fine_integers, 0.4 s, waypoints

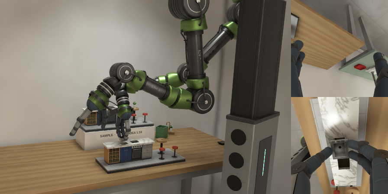R 415 216 146, -1 0 -100, 94 -34 -1, 28, tips 0 -22 146, 12 23 147, -12 23 147. L 263 541 273, 40 7 -91, -17 98 0, 126, tips 0 75 145, 12 -74 147, -12 -74 147. Base. Camera -629 1223 580, 66 -73 -17, -73 -68 4
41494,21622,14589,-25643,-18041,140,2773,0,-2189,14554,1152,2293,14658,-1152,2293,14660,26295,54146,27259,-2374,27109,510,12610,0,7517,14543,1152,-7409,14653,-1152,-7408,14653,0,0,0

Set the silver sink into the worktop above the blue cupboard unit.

41323,21412,14608,-25638,-18048,133,1277,0,-1532,14370,1152,1803,14480,-1152,1719,14495,26274,54111,27283,-2376,27113,507,12610,0,7520,14542,1152,-7410,14652,-1151,-7410,14652,12,8,0
